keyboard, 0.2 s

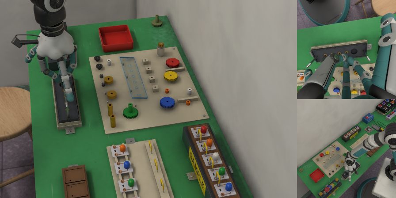R -239 830 1034, 1 100 0, 76 0 65, 3, tips 0 -8 147, 109 -35 132, 6 7 147, -7 8 147, -109 -35 133. Base. Camera 904, 1 66 75, 100 -1 0

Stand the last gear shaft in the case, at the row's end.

> d1 f1 x3
